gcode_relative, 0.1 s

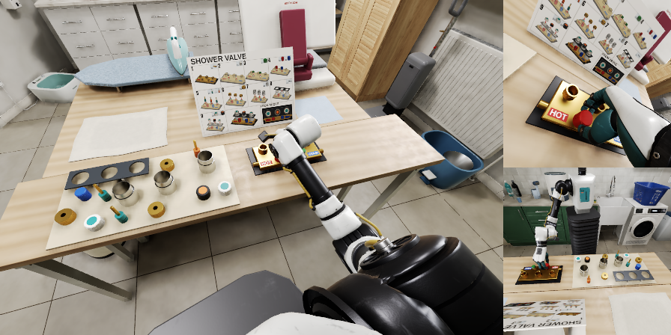R 487 -396 60, 0 1 -100, 93 -37 0, 24, tips 14 27 124, 25 66 126, 6 66 125, -10 40 59, -21 40 54. Base. Camera 80 -42 630, 54 -32 -78, -48 -88 2

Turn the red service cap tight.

G91 G1 X-0.4 Y0.1 Z0.0 A0.1 B0.0 C-10.5 S9.7
M100 (thumb) -0.5 -4.8 2.0
M100 (index) 0.3 2.4 1.0
M100 (middle) 0.1 2.4 1.1
M100 (little) -0.3 0.7 -1.4
